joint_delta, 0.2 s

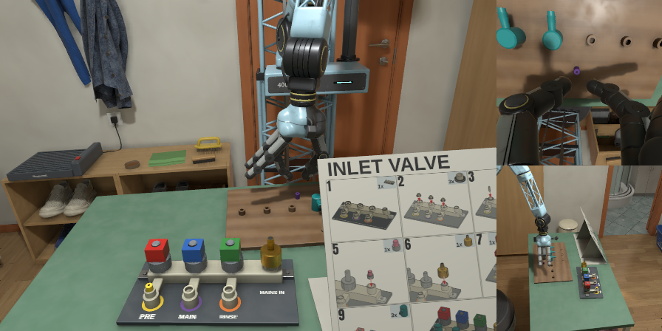R joints -17 34 -21 126 21 23 63, 576 -25 88, 1 -6 -100, 12 -99 6, 20, tips 0 -23 176, 30 122 159, 0 20 178, -30 121 160. Torso joints 555. Base. Camera 1335 -63 458, -90 -10 -42, -9 99 -6

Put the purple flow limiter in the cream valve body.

R505505505499503496497499t500500500i500504496m500500500r500504496 B500500500
